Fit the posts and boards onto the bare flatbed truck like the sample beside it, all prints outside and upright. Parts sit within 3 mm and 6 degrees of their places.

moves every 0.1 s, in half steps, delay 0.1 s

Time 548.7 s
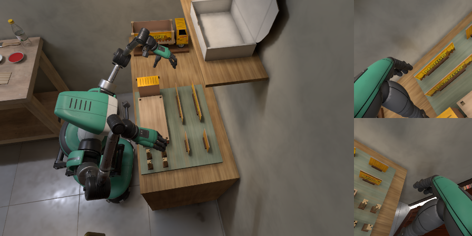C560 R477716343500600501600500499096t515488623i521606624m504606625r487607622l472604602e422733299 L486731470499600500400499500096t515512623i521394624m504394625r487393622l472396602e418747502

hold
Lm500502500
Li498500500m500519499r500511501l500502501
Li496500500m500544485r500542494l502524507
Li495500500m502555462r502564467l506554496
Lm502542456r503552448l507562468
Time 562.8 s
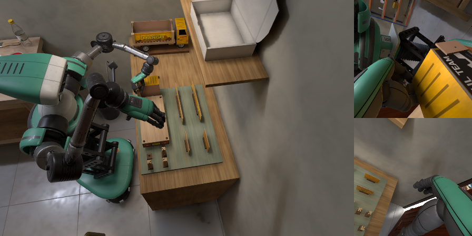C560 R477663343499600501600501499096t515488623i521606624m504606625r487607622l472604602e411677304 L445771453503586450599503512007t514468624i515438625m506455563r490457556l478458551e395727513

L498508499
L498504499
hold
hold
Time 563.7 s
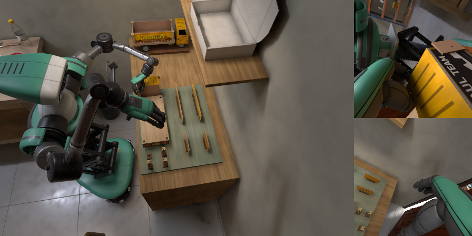C560 R477663343499600501600501499096t515488623i521606624m504606625r487607622l472604602e411677304 L445772453503586450599503512007t514468624i515438625m506455563r490457556l478458551e395728513

L500496500i500499500
L500496500t500502500i500498500
L500496500t500502500i500498500
L500494500t500505500i500496500m500500501
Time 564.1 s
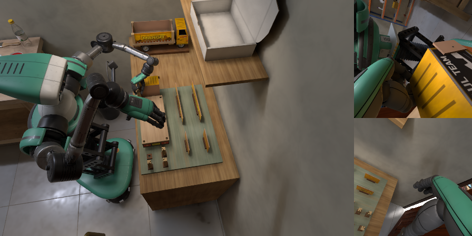C560 R477663343499600501600501499096t515488623i521606624m504606625r487607622l472604602e411677304 L445772453503586450599503512010t515470624i515436625m506455563r490457556l478458551e395727513

L500490500t500509500i499492500m500500502r500501504l500500503
L498474499m500502507l500501504
L499460493502496501500i500495500m500502508r500503504l501502506
L506454461504484500500m500501508r500501505l500501503
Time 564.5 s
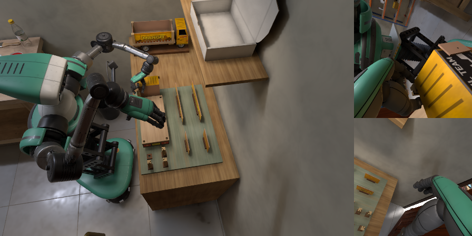C560 R477663343499600501600501499096t515488623i521606624m504606625r487607622l472604602e411677304 L445768453503587450599503512021t514478624i515428625m506457567r490458560l478459554e395727513

L514460425508472501500r500501505e525486487
L519482394512462503500m500499503r500499503l500500502
L521502380514456504500r500500502
L521516374513450506500
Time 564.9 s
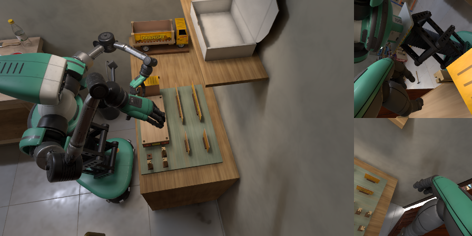C560 R477663343499600501600501499096t515488623i521606624m504606625r487607622l472604602e411676304 L448762436512590459594503533023t514479624i515427625m506457573r490460565l478460558e400725511

L521518374513446506500r500500501e552500462
L521516374514444508500l500501501e558492454
L522514372513442510500
L522516372511440514500
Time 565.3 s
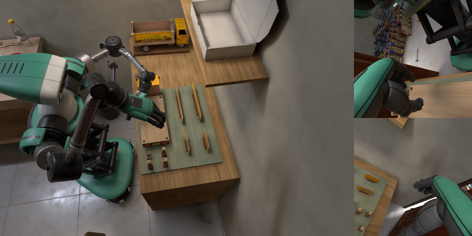C560 R477663343499600501600501499096t515488623i521606624m504606625r487607622l472604602e411676304 L453766411519595476575502566023t514479624i515427625m506456574r490460566l478461559e412725502

L524518373510440513500l501500500e561490428
L524518373509440515500e561482418
L524516373506442516500e554480413
L526518374504444515500e550484404
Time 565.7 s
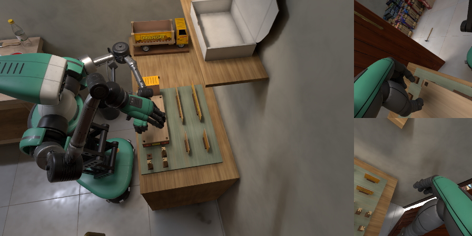C560 R477663343499600501600501499096t515488623i521606624m504606625r487607622l472604602e411676304 L458770385515599493540501592023t514479624i515427625m506456574r490460566l479461559e425723487

L526516374502446514500e542482396
L524520377502450514500e536486391
L524520382501454513500e525490395
L520532402500464511500e515502408
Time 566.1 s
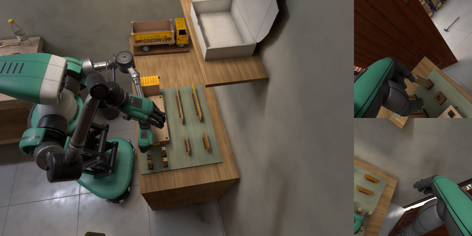C560 R477663343499600501600501499096t515488623i521606624m504606625r487607622l472604602e411676304 L463774359505600500504500600023t514479624i515427625m506456574r490460566l479461559e434719465

L517540427499472506500
L509542460498482504500
L502538486497490501500
L501522498498496499500
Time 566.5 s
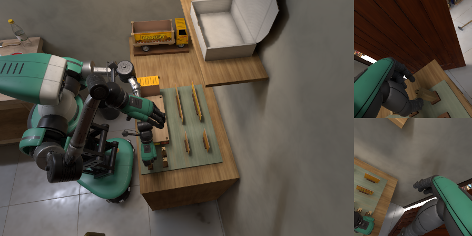C560 R477663343499600501600501499096t515488623i521606624m504606625r487607622l472604602e411676304 L465781346499600501486499599023t514479624i515427625m506456574r490460566l479461559e436721449

L502510501
hold
L500500500
L500500500t501497500i500502500
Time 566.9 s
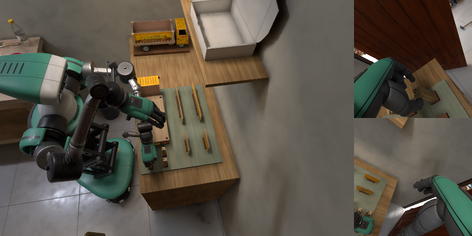C560 R477663343499600501600501499096t515488623i521606624m504606625r487607622l472604602e411676304 L466784346499600500485500599023t514479624i515427625m506456574r490460566l479461559e436722449

L504508500500498500500t501495500i500504500
L507520499i500504500
L505530498t500496500i500504500
L503534499t500496500i500504500
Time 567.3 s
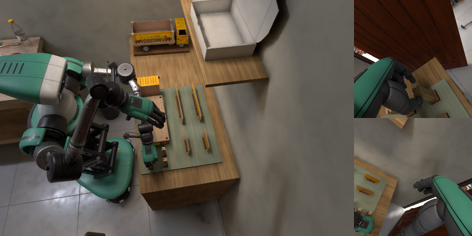C560 R477663343499600501600501499096t515488623i521606624m504606625r487607622l472604602e411676304 L467786346499600500484500599017t515475624i515430625m506456574r490460566l479461559e436723448

L500528500i500504500
L500518500t500496500i500504500
L498510499t500496500i500505500
Lt500496500i500505500
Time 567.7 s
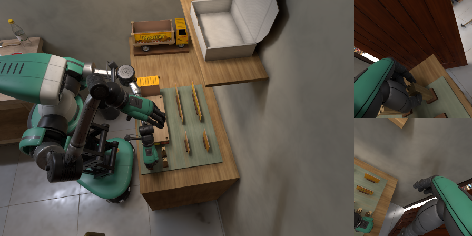C560 R477663343499600501600501499096t515488623i521606624m504606625r487607622l472604602e411676304 L467792346499600500484500599011t515471624i516435625m506456574r490460566l479461559e436727447

Lt500496500i500505500
L500500500t500499499i500502499
Lt500495498i500506498m500500499r500500499l500500499
Lt501490497i502510497m500500497r500500497l500500497
